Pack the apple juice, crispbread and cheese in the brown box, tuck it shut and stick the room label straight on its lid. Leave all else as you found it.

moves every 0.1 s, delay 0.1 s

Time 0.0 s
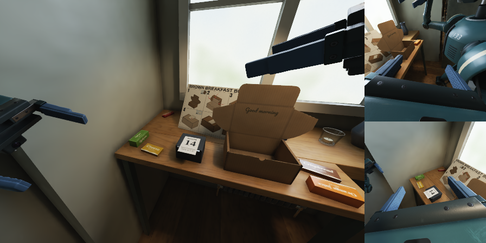C527 R536501310438531572569477569110e616544279 L453532292596528498489531406110e386587268

hold
R500498500 L500498500
R500492500e500492500 L500492500e500492500
R500484500e500484500 L500484500e500484500
R500477499e500477500 L500477500e499477501
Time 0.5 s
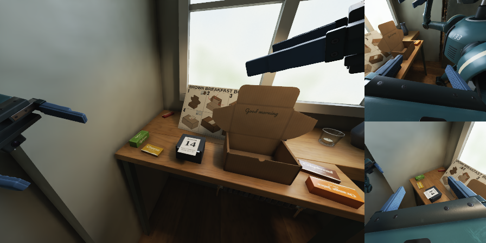C527 R536501310438531572569477569110e615544279 L453532292596528498489531406110e386587269

R500474500e499474501 L500474500e497474502
R500477500e499478501 L500477500e499477501
R500480500e500480500 L500480500e500480500
R500480500e500480500 L500480500e501481499
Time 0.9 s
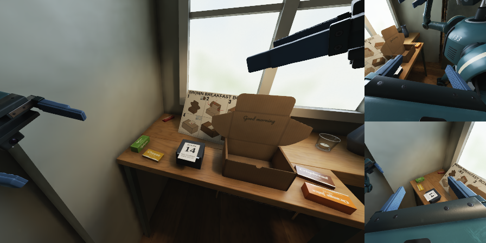C527 R536500309438531572569477569110e615543280 L453531292596528498489531406110e385586269

R500479500e500479500 L500479500e500479500
R500479500e500479500 L500480500e500479500
R500480500e500480500 L500481500e500480500
R500482500e501482500 L500482500e501482499
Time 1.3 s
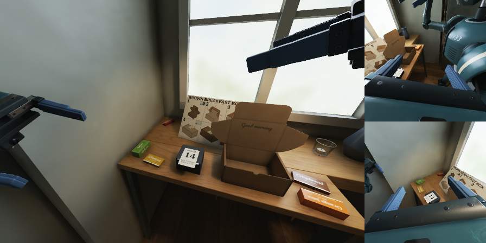C527 R536499310438531572569477569110e615543279 L453531292596528498489531406110e386586269

R500488500e502487499 L500487500e504488498
hold
hold
hold
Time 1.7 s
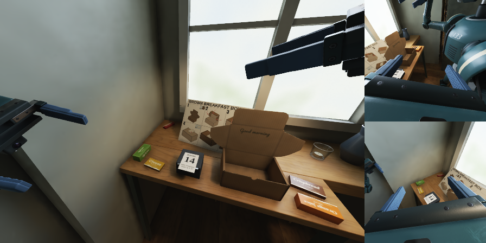C527 R536502310438531572569477569110e616544279 L453533292596528498489531406110e387587269

hold
hold
B500499500
B500494500
B500487500
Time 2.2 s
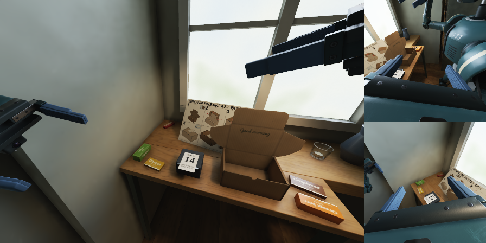C527 R536501310438531572569477569110e616544279 L453532292596528498489531406110e387587269

B500479500
B500473500
B500468500
B500468500
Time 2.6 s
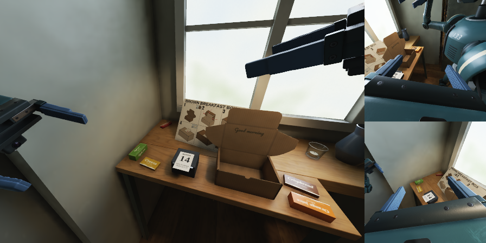C527 R536501310438531572569477569110e616544279 L453532292596528498489531406110e387587269

B500471500
B500477500
B500483500
B500492500
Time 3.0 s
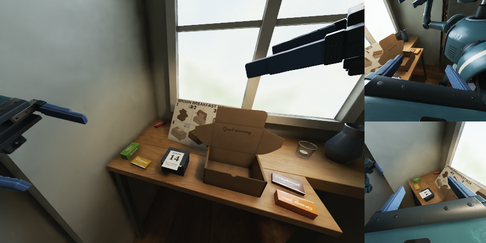C527 R536501310438531572569477569110e615544279 L453532292596528498489531406110e386587269

B501496499
B503493495
B506485491
B508477487
